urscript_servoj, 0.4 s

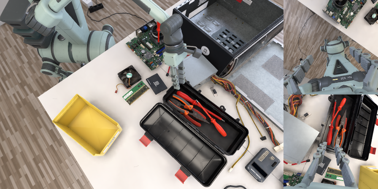R joints 124 -14 130 67 37 54 -2, 707 -430 140, 24 -37 -89, -54 -82 19, 29. L joints 143 24 -94 96 -40 101 -104, 372 23 327, 0 0 -100, 0 -100 0, 116. Torso joints 212. Camera 610 -748 764, -8 37 -92, 99 9 -5
servoj([2.1628, -0.2396, 2.2725, 1.1771, 0.6380, 0.9449, -0.0323]) # right
rq_move(191) # right
servoj([2.4883, 0.4221, -1.6432, 1.6826, -0.6970, 1.7688, -1.8200]) # left
rq_move(0) # left
set_torso([0.212])

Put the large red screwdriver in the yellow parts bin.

servoj([2.0948, -0.2029, 2.2845, 1.1477, 0.6582, 0.8871, -0.0495]) # right
